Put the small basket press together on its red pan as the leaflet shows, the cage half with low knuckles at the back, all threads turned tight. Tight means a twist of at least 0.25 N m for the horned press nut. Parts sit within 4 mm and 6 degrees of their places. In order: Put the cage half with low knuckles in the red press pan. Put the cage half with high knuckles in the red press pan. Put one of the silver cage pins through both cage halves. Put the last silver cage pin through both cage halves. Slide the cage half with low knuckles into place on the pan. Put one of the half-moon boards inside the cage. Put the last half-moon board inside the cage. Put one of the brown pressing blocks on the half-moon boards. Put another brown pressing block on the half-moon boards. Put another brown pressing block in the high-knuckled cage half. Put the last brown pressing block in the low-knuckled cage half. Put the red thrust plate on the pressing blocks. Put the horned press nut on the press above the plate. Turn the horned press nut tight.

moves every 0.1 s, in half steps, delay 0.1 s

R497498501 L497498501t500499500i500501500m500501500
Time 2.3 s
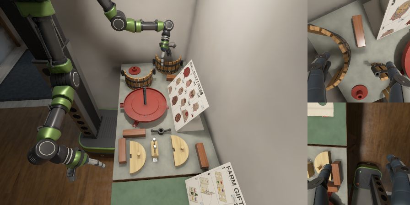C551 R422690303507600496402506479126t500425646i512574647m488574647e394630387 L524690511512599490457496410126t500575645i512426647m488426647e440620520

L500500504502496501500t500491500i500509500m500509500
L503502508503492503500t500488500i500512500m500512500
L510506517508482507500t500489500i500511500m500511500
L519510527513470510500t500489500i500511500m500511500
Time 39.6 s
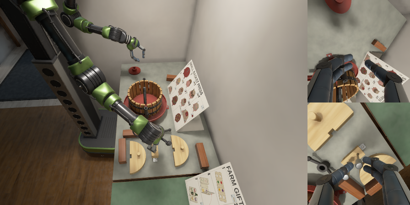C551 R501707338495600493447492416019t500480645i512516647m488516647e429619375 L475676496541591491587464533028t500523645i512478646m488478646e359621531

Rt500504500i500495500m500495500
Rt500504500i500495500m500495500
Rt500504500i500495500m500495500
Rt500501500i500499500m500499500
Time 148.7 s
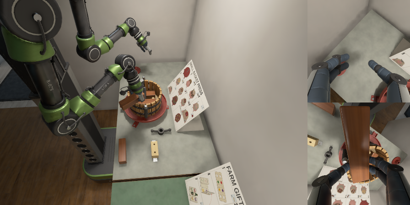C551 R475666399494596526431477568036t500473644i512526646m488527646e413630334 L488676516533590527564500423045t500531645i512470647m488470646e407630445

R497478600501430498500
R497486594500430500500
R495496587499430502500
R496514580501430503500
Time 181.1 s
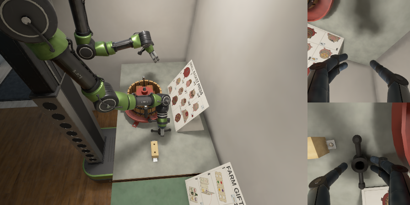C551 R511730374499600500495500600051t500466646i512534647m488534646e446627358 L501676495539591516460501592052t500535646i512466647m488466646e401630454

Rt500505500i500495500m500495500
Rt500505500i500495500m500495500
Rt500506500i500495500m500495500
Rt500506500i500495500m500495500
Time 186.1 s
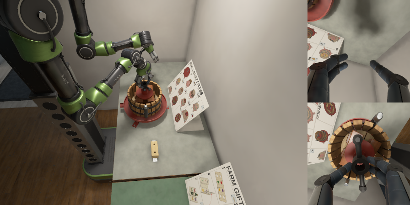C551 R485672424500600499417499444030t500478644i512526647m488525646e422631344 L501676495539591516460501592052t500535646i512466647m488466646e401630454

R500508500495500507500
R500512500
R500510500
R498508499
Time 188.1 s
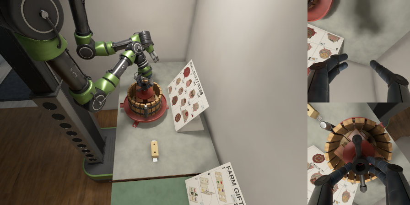C551 R485675423496600502419495558030t500479644i512526647m488526646e430630358 L501676496539591516460501592052t500535646i512466647m488466646e402630454

hold
hold
R499496497t500516494i500485496m500485496
Rt500501500i500499500m500499500
R499488497t500499500i500501500m500501500
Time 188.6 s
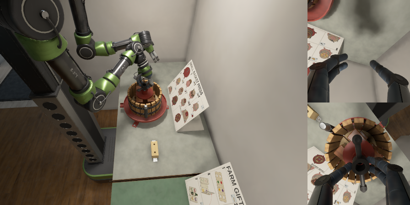C551 R485675423496600502419496559033t500477644i512527647m488527647e430630358 L501676496539591516460501592052t500535646i512466647m488466646e401630454

R498474499t500498500i500502500m500502500
R499450502507496494500t500497500i500503500m500503500
R500434504513488488500t500491500i500507499m500507499
R501442509522476477500t500481501i500515500m500515500
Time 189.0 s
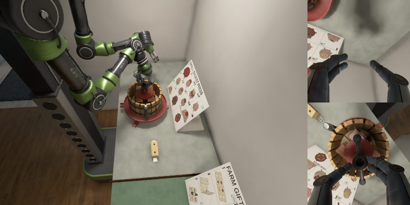C551 R486668424499600505418496556039t500474644i512530647m488530647e430630357 L501676496539591516460501592052t500535646i512466647m488466646e401630454

R501460513529466464500t500475501i500522500m500522500
R503478519530456458500t500471501i500526500m500526500
R506484524529452455500t500474501i500526500m500525500
R508486529518444460500t500476500i500520500m500525499
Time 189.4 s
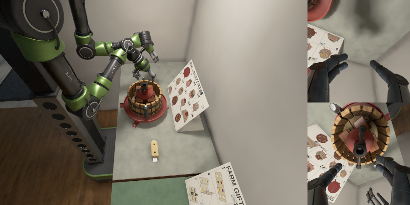C551 R487662427518595524407509535097t500443646i512557648m488557647e423631346 L501676495539591516460501592052t500535646i512466647m488466646e401630454

R511486532509440462500t500485500i500515499
R513486538497438464500t500489499i500510499
R514486540488438465500
R512486539480442464500
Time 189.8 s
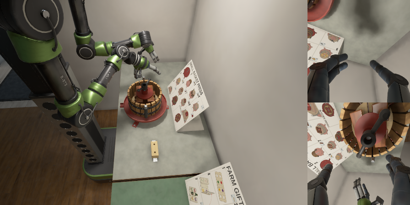C551 R490660434528591532404529500126t500426646i512574647m488574646e420631340 L501676495539591516460501592052t500535646i512466647m488466646e402630454

R511486537477446461500
R511486532478452459500
R509488527477460461500
R505492519482470469500
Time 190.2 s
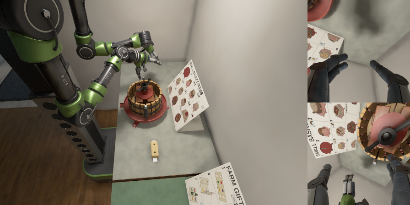C551 R493657440539587529419548466126t500425645i512574647m488574646e420631341 L501676495539591516460501592052t500535646i512466647m488466646e402630454

R503494514489482480500
R500498506494490489500
hold
R498498499
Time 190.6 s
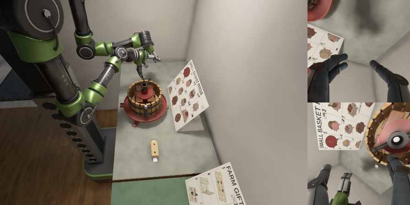C551 R493657442545585528427553457126t500425645i512574647m488574646e421631341 L501676495539591516460501592052t500535646i512466647m488466646e402630454

hold
hold
R498516499
R498532499501500498500
R500540500
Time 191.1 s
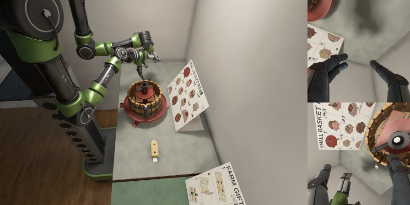C551 R494659442545585528427553457126t500425645i512574647m488574646e421631341 L501676495539591516460501592052t500535646i512466647m488466646e402630454

R506534502
R517520505
R533508504
R558502491
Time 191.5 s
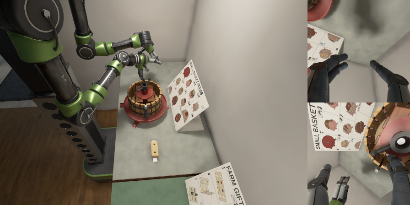C551 R496664443546585528427553457126t500425645i512574647m488574646e421631342 L501676495539591516460501592052t500535646i512466647m488466646e402630454

R575500470
R572500438
R549500414i500498501
R512500401
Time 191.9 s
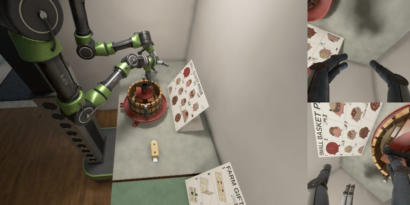C551 R509664432545585528427553457126t500425645i512574647m488574646e420631341 L501676496539591516460501592052t500535646i512466647m488466646e402630454

R475498402i500499500
R438498419
R414500446
R402500487
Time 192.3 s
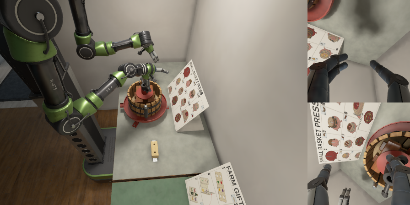C551 R500664420546584528428554457126t500425645i512573647m488570648e410628328 L501676495539591516460501592052t500535646i512466647m488466646e401630454

R403502521i500501500m500504499
R422500559i500501500m500504499
R447502584
R487502598m500502499
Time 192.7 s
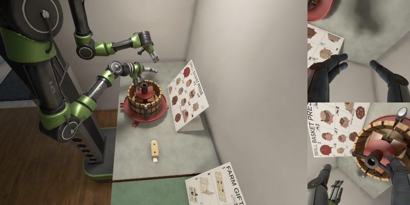C551 R486664427546584528428554457126t500425645i512574647m488575646e414628325 L501676495539591517460501592052t500535646i512466647m488466646e402630454

R521500599
R557500579
R581498552
R595500510m500498501
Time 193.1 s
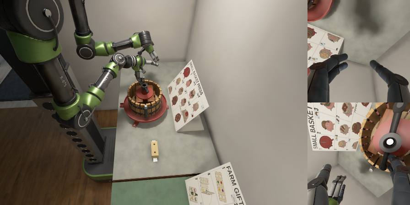C551 R494665442546585527427553456126t500425645i512577646m488576646e420631340 L501676496539591516460501592052t500535646i512466647m488466646e402630454

R595500473500500500500i500496501
R577500436
R550500412i500496501
R508500400
